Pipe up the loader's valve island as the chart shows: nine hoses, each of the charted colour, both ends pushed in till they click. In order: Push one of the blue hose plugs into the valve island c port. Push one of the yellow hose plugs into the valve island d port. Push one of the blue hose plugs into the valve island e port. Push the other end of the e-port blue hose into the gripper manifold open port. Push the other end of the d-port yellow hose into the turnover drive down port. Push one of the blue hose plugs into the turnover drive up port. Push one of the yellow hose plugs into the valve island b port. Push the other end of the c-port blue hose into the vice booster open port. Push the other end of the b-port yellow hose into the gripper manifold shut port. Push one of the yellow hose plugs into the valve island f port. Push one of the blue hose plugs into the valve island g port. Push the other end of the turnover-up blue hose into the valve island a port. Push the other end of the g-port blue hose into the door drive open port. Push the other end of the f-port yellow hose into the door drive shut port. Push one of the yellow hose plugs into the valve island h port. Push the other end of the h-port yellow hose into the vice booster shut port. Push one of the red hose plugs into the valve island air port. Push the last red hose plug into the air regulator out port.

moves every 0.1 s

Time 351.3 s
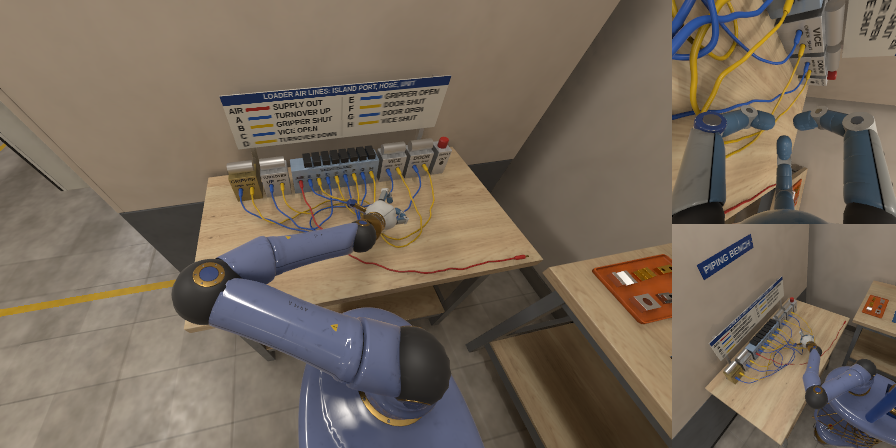C552 R546647382547545575569428500024t500480633i517510633m483510632e453590291 E488552

R556500479499519510500e525471537
R555501480499519510500e530470538
R555502479500519510500
R555503479500519510500
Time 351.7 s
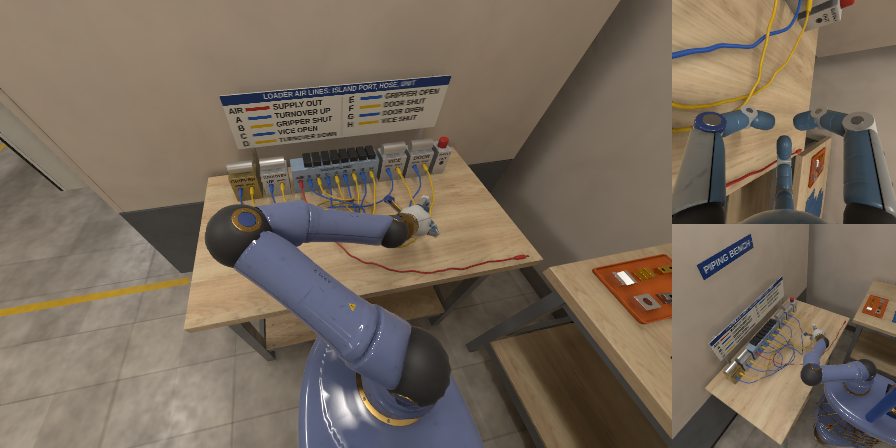C552 R571647372559554560577439479024t500480633i517510633m483510632e466577307 E488552

R556503479500519510500
R555503480500519510500e553470531
R555504480500519510500e559470526
R554505480500519510500e565470519
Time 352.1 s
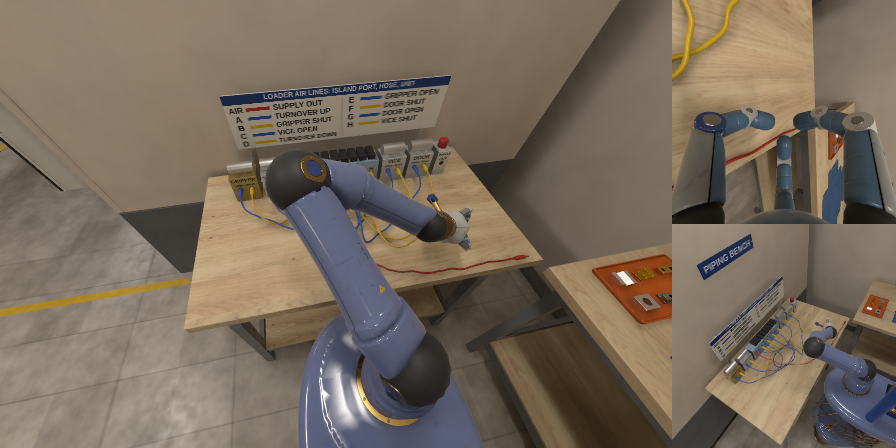C552 R593649364564562545577450460024t500480633i517510633m483510632e490563322 E488552

R555507479500520511500e573469511
R555508480500520512500e579469501
R553508480500520512500
R550508481500519511500
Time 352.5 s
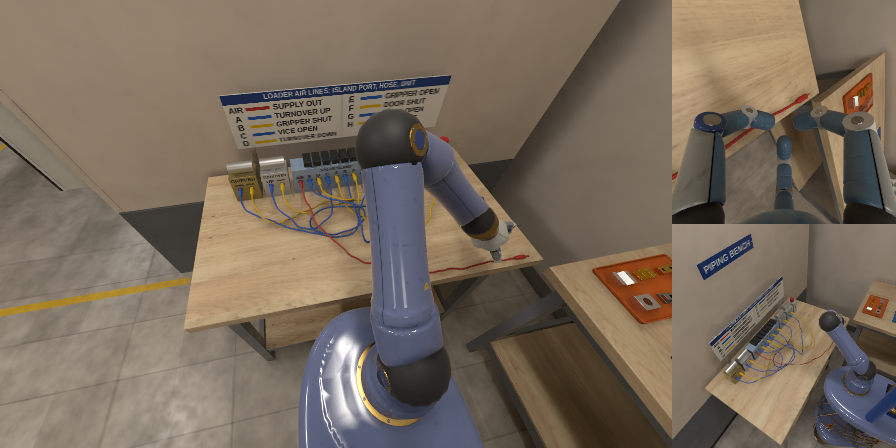C552 R617653354563573525568462438024t500480633i517510633m483510632e524551323 E488552

R546509483500518510500
R539511486500517510500
R530514488500515509500
R516511493501509505500
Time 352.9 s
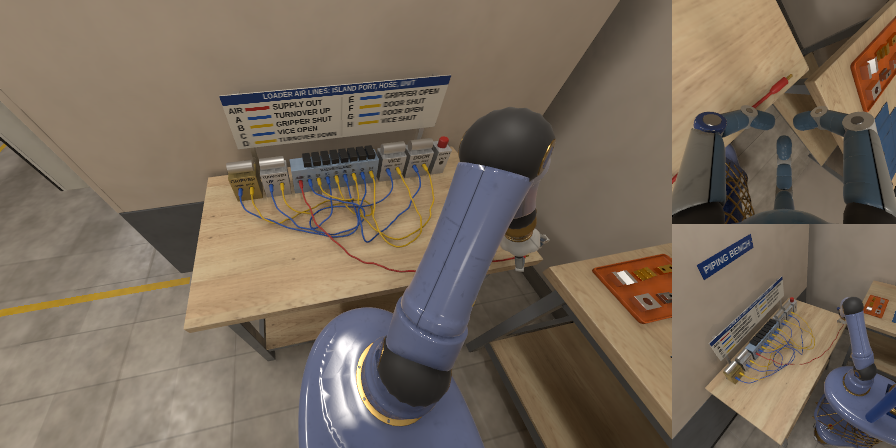C552 R637659346556583507552471420024t500480633i517510633m483510632e553548315 E488552

R505505497
R500501499500500501500
hold
hold
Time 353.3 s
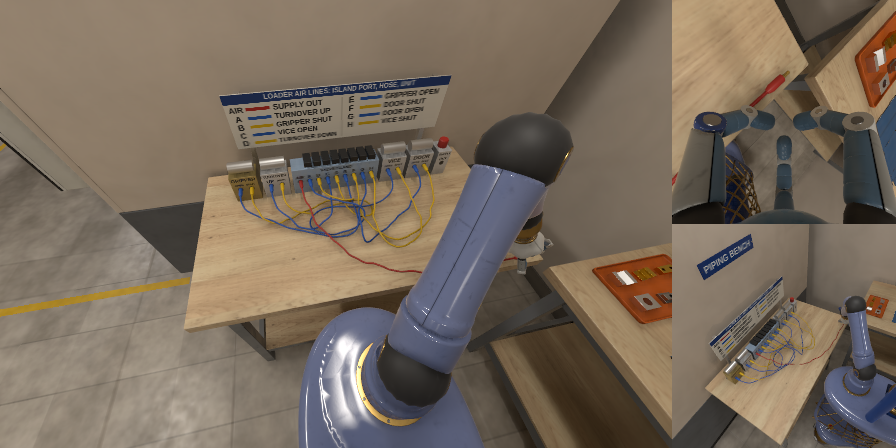C552 R639660345554584506551473418024t500480633i517510633m483510632e556548314 E488552

hold
hold
R515511512500496500500
R528524524500493500500
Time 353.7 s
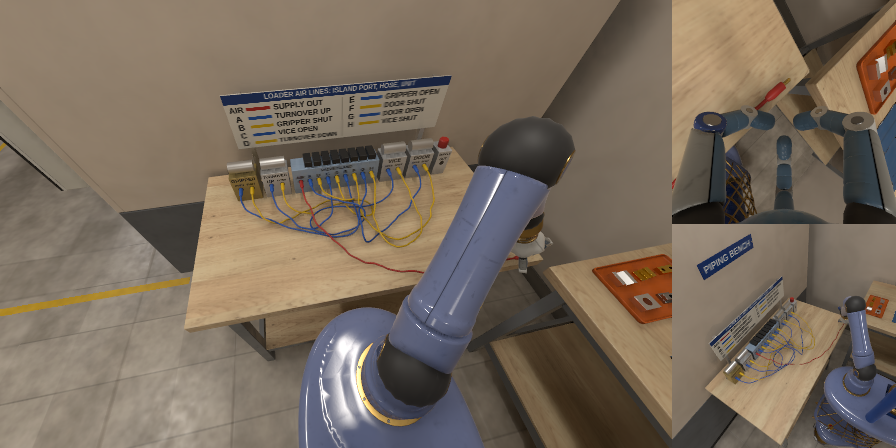C552 R643663349554584508554472420024t500480633i517510633m483510632e559550316 E488552

R526533521500494500500
R514531512
R504519511
R499507513501499500500
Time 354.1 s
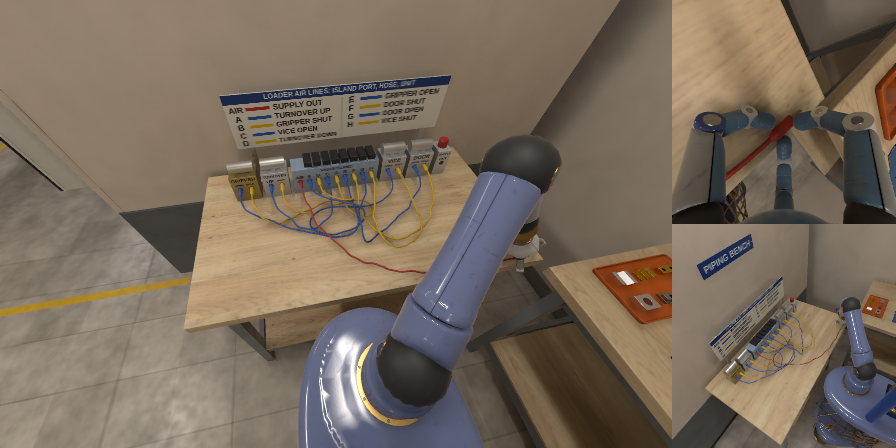C552 R648674355554584509557472422024t500480633i517510633m483510632e567561323 E488552

R497501513
R497499513500499500500
R498500508500495500500
R500500501500492499500
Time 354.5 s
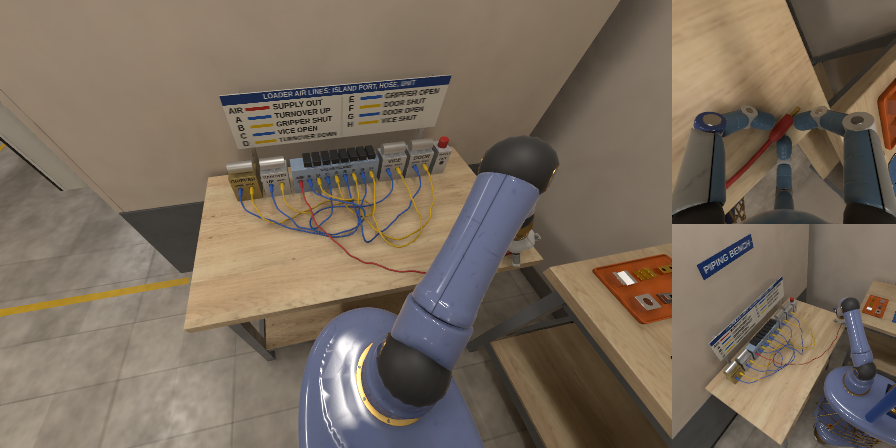C552 R647674360553584512561472426024t500480633i517510633m483510632e567562324 E488552

R501499498501490500500
R500499499501490500500
R500499498500494500500
R500500498
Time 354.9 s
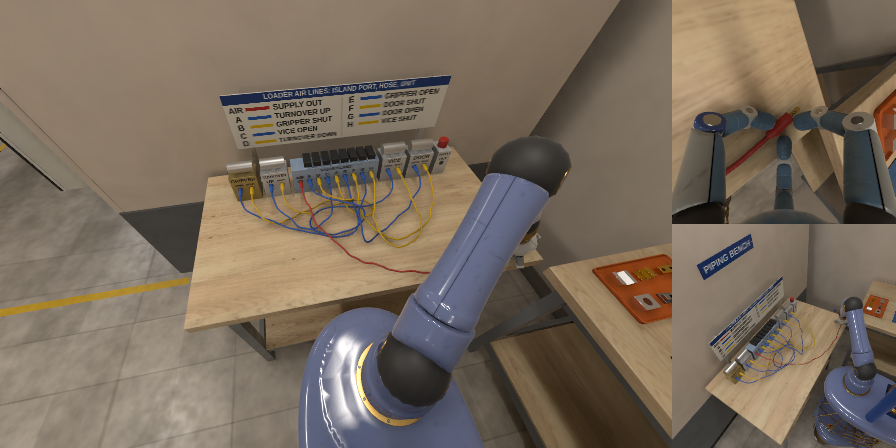C552 R647674359552584518568472432024t500480633i517510633m483510632e568560321 E488552

hold
hold
hold
R499503500500499500500
R498506501t500503500i498498500m502498500
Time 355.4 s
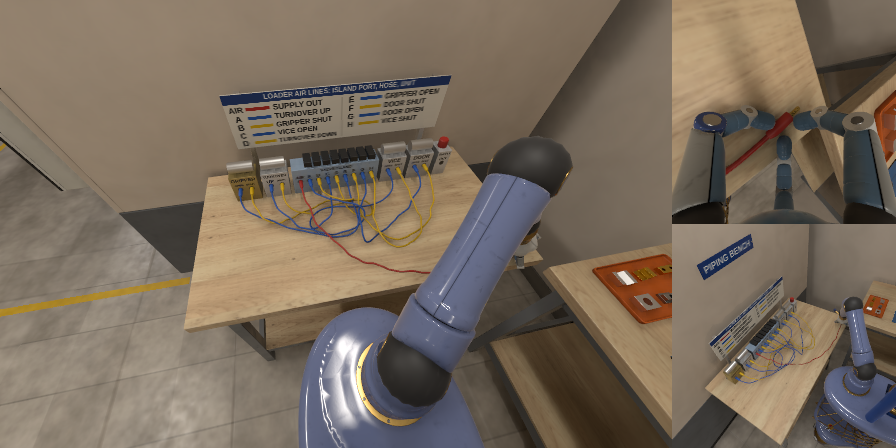C552 R647674359551584518569473433024t500480633i517510633m483510632e569560321 E488552

R499505501500499500500t500505500i496497500m504497500
Rt500504500i496497500
Rt500504500i495497500m503497500
Rt500499500i499500500m504497500
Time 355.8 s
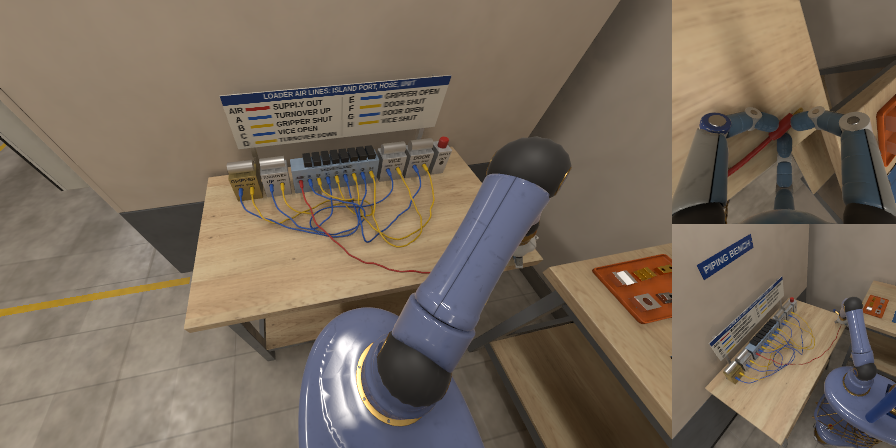C552 R647675360551584519569473433016t500485633i515508633m487509633e569561322 E488552

R500504500t500502498i495498497m504497497
R500503500
R500499499501500497500t500503498
R500492498502500493500
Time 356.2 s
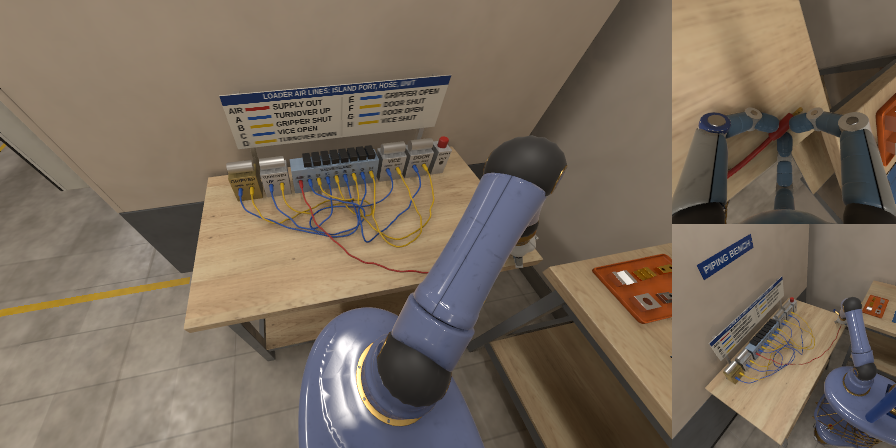C552 R647675360552583519569473433014t500485632i513507631m488508632e566561324 E488552

R499484499503501489500i498499500
R500479500504501488500t500504498i499499500m504496497
R500484501503500491500
Rt500505498i498498500m506495496
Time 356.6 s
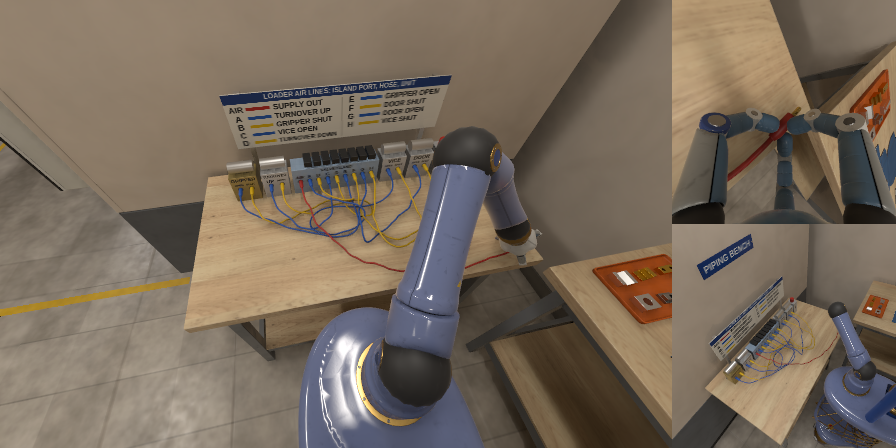C552 R647667359563574524565466432012t500485632i511506630m488508632e551564333 E488552

R501499500t500506497i497497499m506494495
Rm507493494
Rt500507496i496497498m508492493
R499498500500500498500t500507495
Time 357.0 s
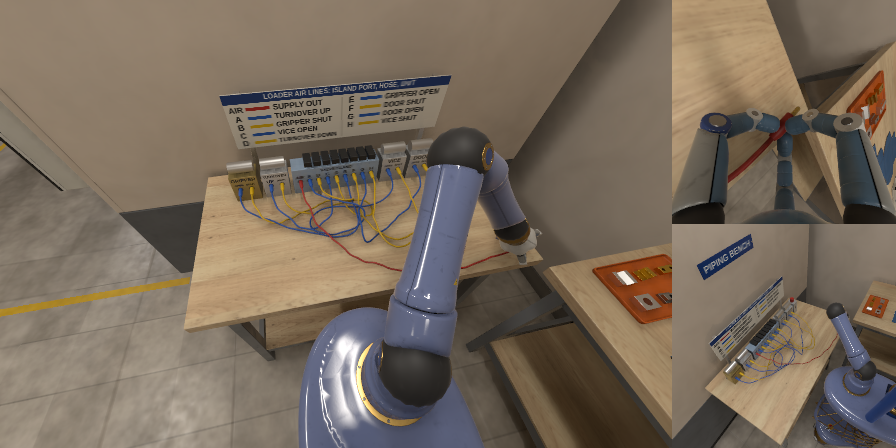C552 R647667360564573524564466432010t500486632i510505630m488508632e550564334 E488552

R496488506503500490500t500508495m510491492
R491476515507501482500
R484469530508501479500t500509494i496498498m511490490
R480471542507499480500t500510493m511489489e428551521
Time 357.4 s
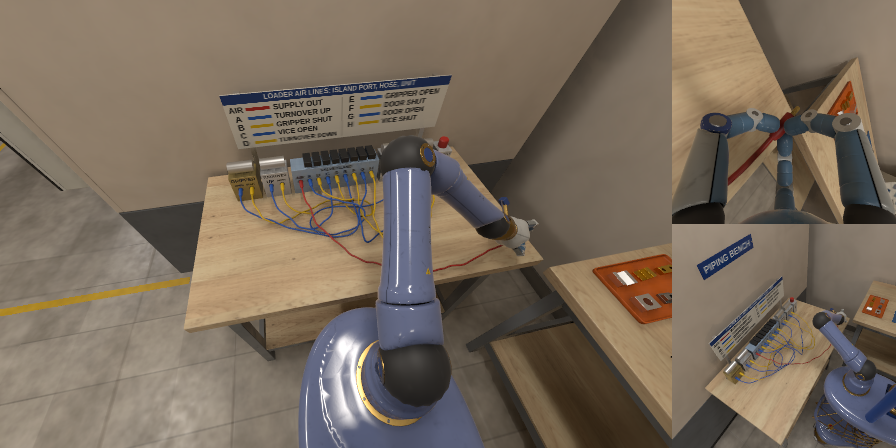C552 R644660364575560527558460429009t500486632i509504630m488508633e529576343 E488552

R477477549504492484500i496498498m512489488e444544512
R476483552501485488500t500511492m513488487e463529505
R476488551498480492500i495498499e481514501
R476491551496476495500t500512491i495498498m514487486e494501499
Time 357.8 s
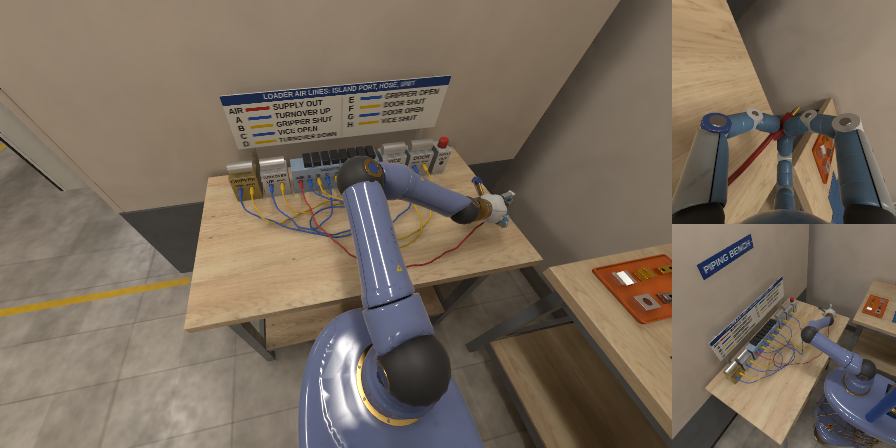C552 R634651386580542542559451436009t500486632i508504629m488508633e512587346 E488552

R477494549495473497500e506493499
R479496547493473498500t500513490i494497497m515486484e515488499
R481498545491473498500e521486499
R481500543490473499500t500514489i493497497m516485482e526486499
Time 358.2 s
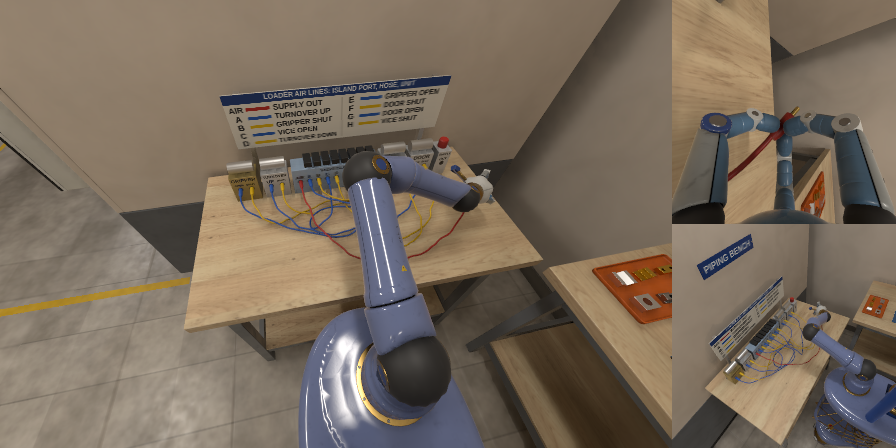C552 R622648410558545567577442472009t500486632i508504629m488508633e517584346 E488552

R482501540489474500500e528489499
R483503538488474499500t500515488i493496497m517484480
R484505537488474498500t500516487m518484479
R486506536487475497500i494497498e529507504
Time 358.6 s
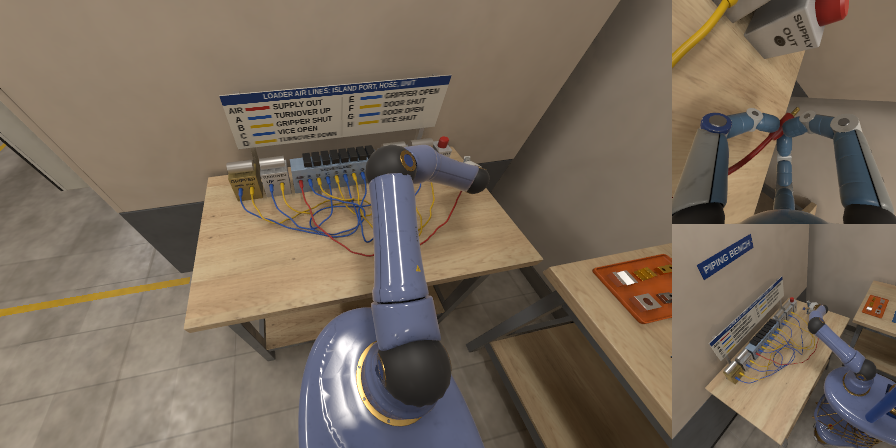C552 R615650426536555575579439508008t500486633i507504629m488508633e528581346 E488552

R487509534486476496500t499515487i495497499m517484480e526516507
R487513532486478496500i496498500e525523508
R490517528491482496500i497498500
R493518523497486497500t499515488i497498501
